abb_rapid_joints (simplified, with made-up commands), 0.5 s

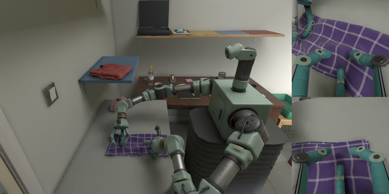R joints 78 14 -88 46 -69 73 -156, 639 29 818, -3 77 -64, 87 -30 -40, 45, tips 0 -30 147, 26 15 147, -26 15 147. L joints 56 43 -75 132 -164 70 -53, 461 37 817, 50 -58 -65, -62 -76 19, 45, tips 0 30 146, 26 -15 146, -28 -15 147. Torso joints 265. Base. Camera 434 768 1543, 5 -88 -48, -100 -5 -2
T_ROB_R: MoveAbsJ [78.1,13.8,-87.7,45.6,-69.0,72.6,-155.8], v10, fine, tool0;
T_ROB_R: g_MoveTo 44.6;
T_ROB_R: Set_thumb [0.0,-30.3,146.6];
T_ROB_R: Set_index [26.1,15.1,146.8];
T_ROB_R: Set_middle [-26.4,15.3,146.9];
T_ROB_L: MoveAbsJ [56.4,42.9,-75.0,132.5,-164.2,69.8,-53.3], v10, fine, tool0;
T_ROB_L: g_MoveTo 45.5;
T_ROB_L: Set_thumb [0.0,29.9,146.3];
T_ROB_L: Set_index [26.5,-15.2,146.5];
T_ROB_L: Set_middle [-27.7,-15.3,146.6];
Set_torso [265.2];
Set_base [0.0,0.0,0.0];

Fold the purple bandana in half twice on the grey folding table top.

T_ROB_R: MoveAbsJ [78.0,14.9,-87.5,48.3,-69.0,71.1,-154.3], v30, fine, tool0;
T_ROB_R: g_MoveTo 45.8;
T_ROB_R: Set_thumb [0.0,-30.4,146.6];
T_ROB_R: Set_index [26.2,14.6,146.7];
T_ROB_R: Set_middle [-28.4,15.3,146.9];
T_ROB_L: MoveAbsJ [49.9,41.6,-67.5,133.4,-165.1,74.2,-59.2], v60, fine, tool0;
T_ROB_L: g_MoveTo 48.1;
T_ROB_L: Set_thumb [0.0,30.0,146.3];
T_ROB_L: Set_index [26.5,-15.3,146.4];
T_ROB_L: Set_middle [-32.5,-13.7,147.7];
Set_base [-18.6,0.1,0.0];
